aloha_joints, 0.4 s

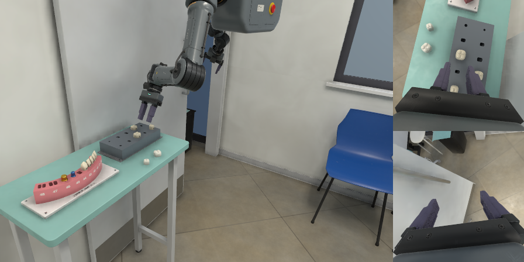R joints 85 35 -126 132 -84 -58 77, 360 -243 253, 51 -19 -84, -77 -54 -35, 94. L joints -25 30 -12 115 -24 -102 -32, 235 370 124, -11 51 -85, 98 21 0, 37. Torso joints 686. Base. Camera -683 1121 618, 57 -70 -42, -76 -65 6
[-0.430, 0.530, -0.212, 2.005, -0.416, -1.773, -0.558, 0.40, 1.482, 0.617, -2.203, 2.308, -1.463, -1.010, 1.341, 1.00, 0.686, 0.000, 0.000, 0.000]

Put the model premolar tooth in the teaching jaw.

[-0.275, 0.526, -0.437, 1.845, -0.417, -1.742, -0.428, 0.40, 1.483, 0.619, -2.202, 2.310, -1.462, -1.010, 1.339, 1.00, 0.686, 0.000, 0.000, 0.000]
